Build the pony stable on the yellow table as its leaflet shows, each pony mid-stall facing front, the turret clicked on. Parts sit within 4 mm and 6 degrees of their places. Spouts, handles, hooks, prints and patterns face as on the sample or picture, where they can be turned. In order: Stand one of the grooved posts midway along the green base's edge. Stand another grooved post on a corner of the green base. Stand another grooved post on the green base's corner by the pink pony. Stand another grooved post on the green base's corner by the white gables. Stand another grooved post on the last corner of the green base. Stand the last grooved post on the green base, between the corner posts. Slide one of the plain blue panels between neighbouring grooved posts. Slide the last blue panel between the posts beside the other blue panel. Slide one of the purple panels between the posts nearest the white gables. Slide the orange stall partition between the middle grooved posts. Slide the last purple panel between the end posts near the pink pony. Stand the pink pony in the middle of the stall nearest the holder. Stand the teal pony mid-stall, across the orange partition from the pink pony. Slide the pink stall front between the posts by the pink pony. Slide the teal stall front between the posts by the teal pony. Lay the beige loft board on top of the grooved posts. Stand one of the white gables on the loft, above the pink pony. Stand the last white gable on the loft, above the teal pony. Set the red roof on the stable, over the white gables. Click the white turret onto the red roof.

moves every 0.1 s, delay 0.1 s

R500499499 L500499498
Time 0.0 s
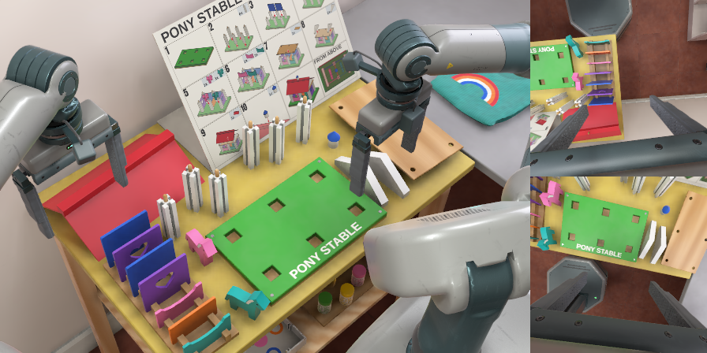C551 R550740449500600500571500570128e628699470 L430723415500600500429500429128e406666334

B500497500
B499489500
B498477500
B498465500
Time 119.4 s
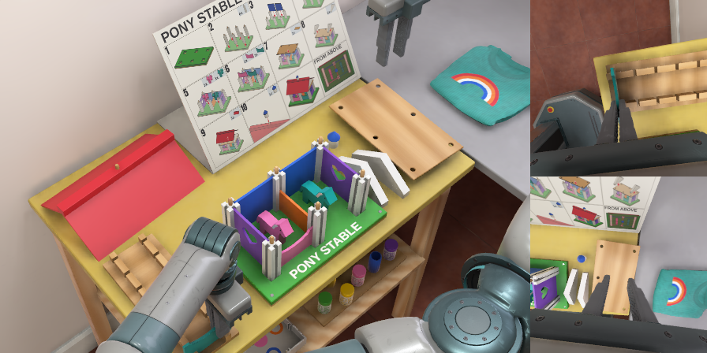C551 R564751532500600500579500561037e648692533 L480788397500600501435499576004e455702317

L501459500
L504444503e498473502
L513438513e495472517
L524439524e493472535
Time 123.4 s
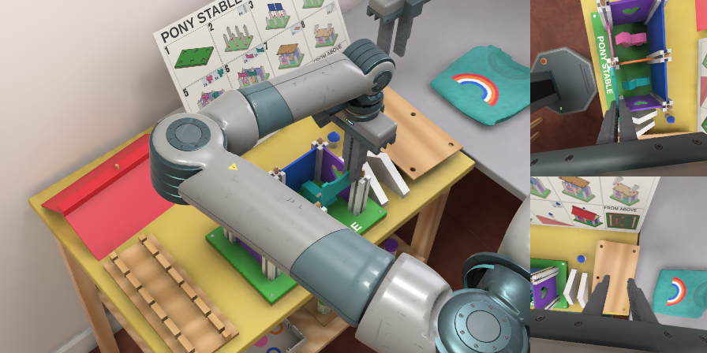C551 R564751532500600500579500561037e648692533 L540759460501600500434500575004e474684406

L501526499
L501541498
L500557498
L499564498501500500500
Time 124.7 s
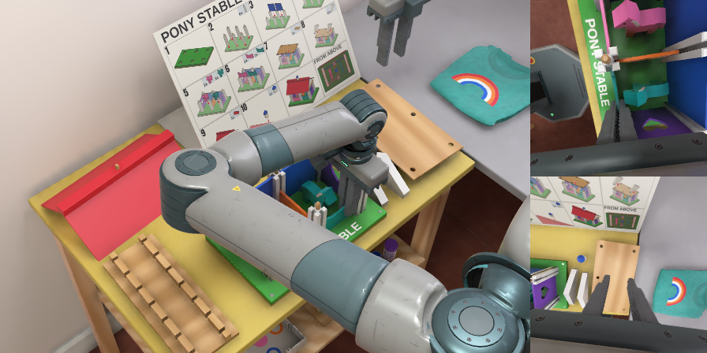C551 R564751532500600500579500561037e648692533 L540786461500600500434500575004e475703407

hold
hold
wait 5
L500499499500500500513
hold
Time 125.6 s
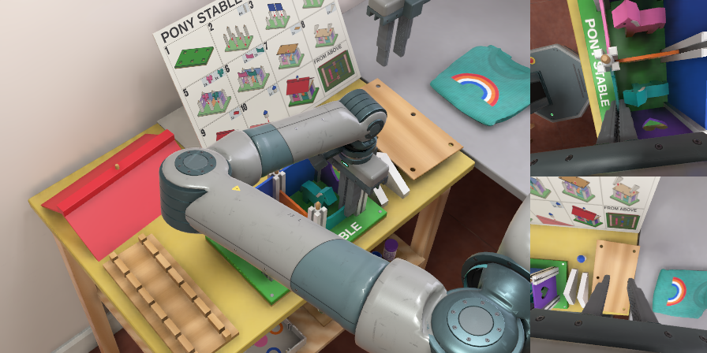C551 R564751532500600500579500561037e648692533 L540786461500600500434500575004e475703407

hold
hold
R499500500500500500519 L500497499
R496506503 L500490499501500499500
R491515508499500500500 L500478499
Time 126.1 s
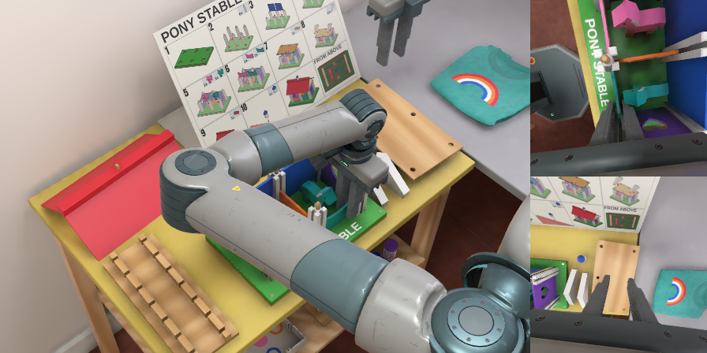C551 R564751532500600500579500561049e648692533 L540786461500600500434500575017e475703407

R483529516499500499500 L499459498
R476541523498500499500 L499444498500499499500
R471551527498500498500 L500439498499497498500
R469555530 L501442499498493497500
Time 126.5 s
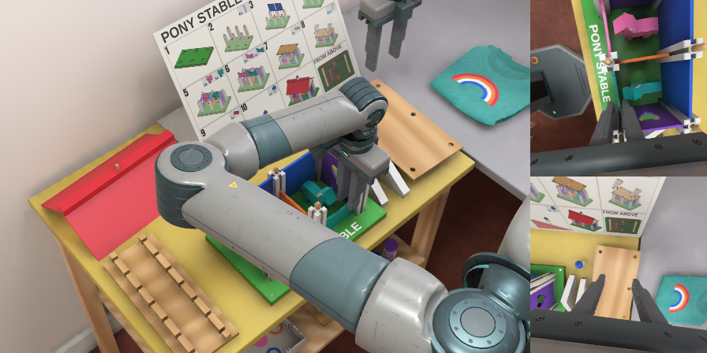C551 R560758537501600498579500561056e644695533 L540777460501600501434500575017e474697406

R470558529499500498500 L506450500496488495500
R472556527499500499500 L513459502495482493483e504479504
R479548520499500499500 L522470507494479492500
R487537512 L530481511494477491500
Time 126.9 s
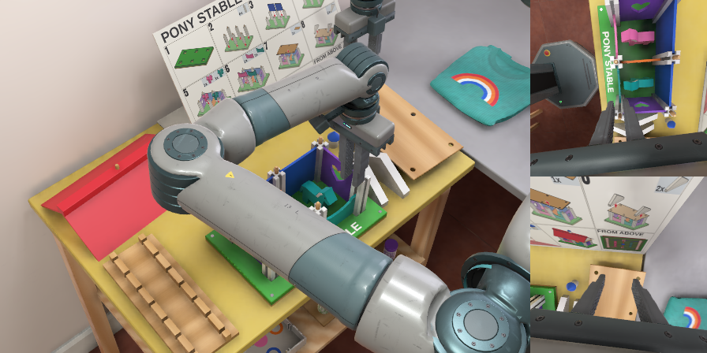C551 R551775546503600496579500561056e632703532 L541760461505600498427505568008e474688406

R494523505 L534492514494476490500
R498511502 L537501515495476489500
L537508515496475489500
L536512516497476489500
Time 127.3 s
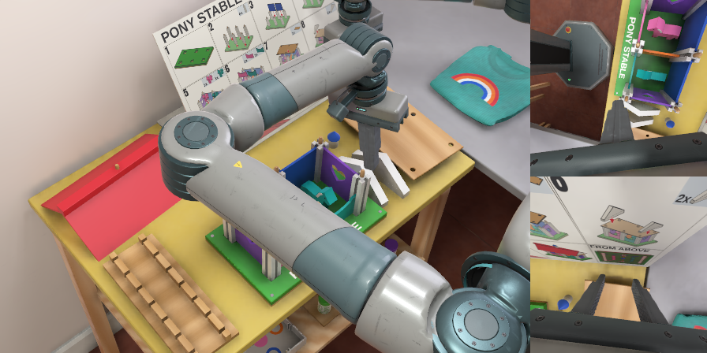C551 R548785549504600495579500561056e627708531 L550756465516598494413517547000e477688411

L536515516498476489500
L535516517498476488500
L534518516499476488500
L533518517500475488500
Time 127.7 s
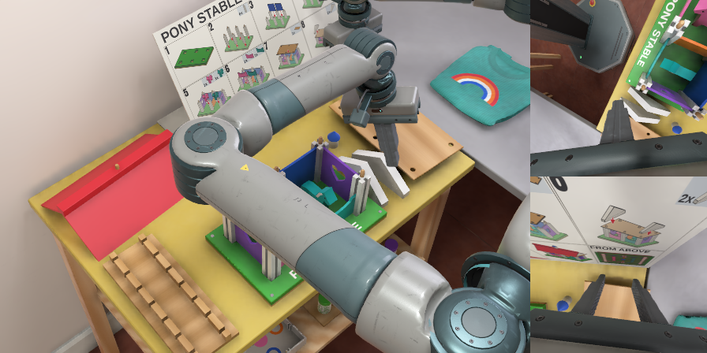C551 R547786549504600495579500561056e627708530 L561761470529596497407529522000e480695414

L533518517501475489500e504528501
L533518517502476489500e504526501
L533518517502476488500
L533518518503476488500
